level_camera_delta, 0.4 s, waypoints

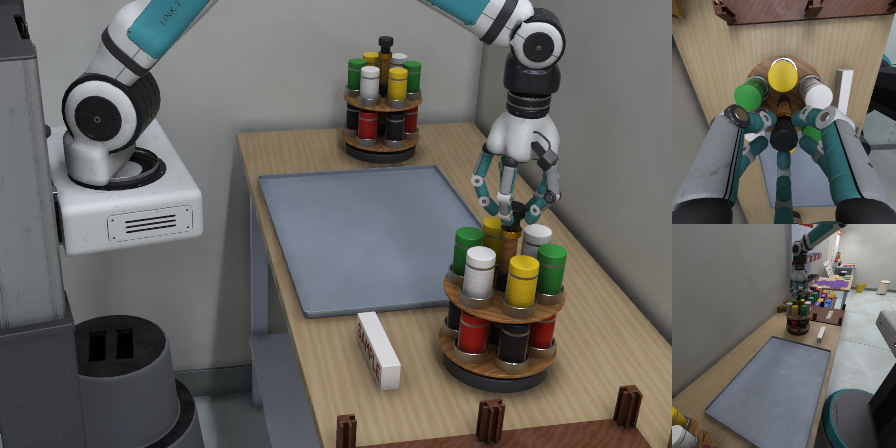R 278 602 1232, 0 100 0, -70 0 72, 41, tips 0 -29 147, 27 -9 147, 17 23 147, -17 23 146, -28 -9 147. Base. Camera 873, 1 46 89, 100 -3 0

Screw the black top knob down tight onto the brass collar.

R500500500500447499475t500509500i491503500m495493500r505494500l508503500 B500500500
